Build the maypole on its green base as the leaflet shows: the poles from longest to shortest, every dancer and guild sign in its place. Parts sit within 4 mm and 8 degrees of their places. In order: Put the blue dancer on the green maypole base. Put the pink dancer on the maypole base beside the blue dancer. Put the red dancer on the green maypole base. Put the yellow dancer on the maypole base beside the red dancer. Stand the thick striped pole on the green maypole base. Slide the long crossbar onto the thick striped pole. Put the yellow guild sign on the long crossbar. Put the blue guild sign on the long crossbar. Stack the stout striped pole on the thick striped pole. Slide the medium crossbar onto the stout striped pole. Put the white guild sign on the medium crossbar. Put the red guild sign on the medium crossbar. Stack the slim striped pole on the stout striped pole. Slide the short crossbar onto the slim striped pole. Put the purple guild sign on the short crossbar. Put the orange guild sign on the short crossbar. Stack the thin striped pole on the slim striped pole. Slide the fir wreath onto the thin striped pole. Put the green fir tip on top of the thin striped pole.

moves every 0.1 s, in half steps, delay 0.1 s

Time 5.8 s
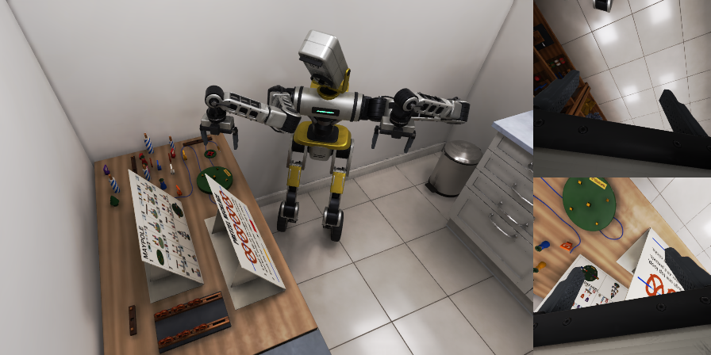C545 R456708501500600500598500480110e520684511 L618708498500600500598500481110e680682522

B500500557
L499500498 B500500550
R498500501 B500500541
B500500532
B500500523
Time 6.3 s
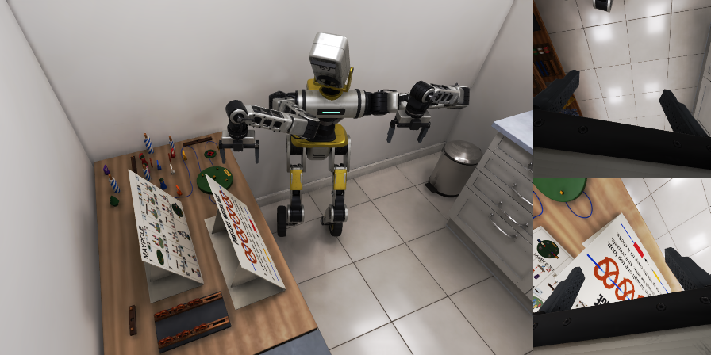C545 R475708480500600500600500501110e536684503 L634708510500600500600500501110e690682546

R498500501 B500500513
L497500499 B501500502
R498500501 B505500491
B512500479
R497500499 B519499468
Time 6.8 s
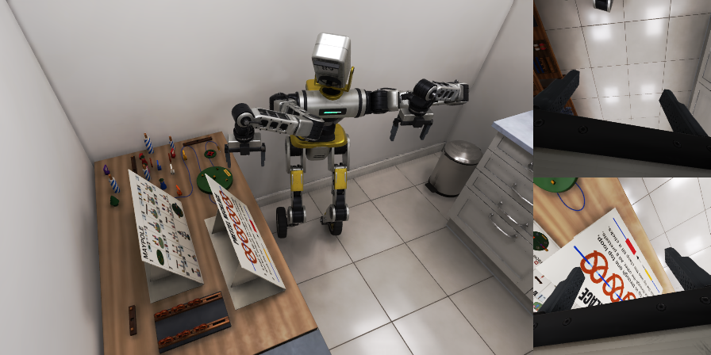C545 R479707476500600500600500504110e538684501 L636708511500600500600500505110e691681549

R497502499 L498500496 B526499458
B531499449
B536498440
R500500500 B539497433
B543497427
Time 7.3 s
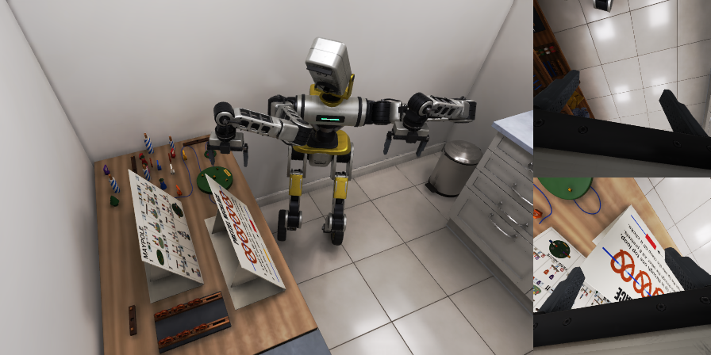C545 R462707478500600500599500488110e525684493 L623708487500600500599500488110e683681515

L499500498 B545497423
B547497420
B547497420
R499502501 B547496421
B545496423
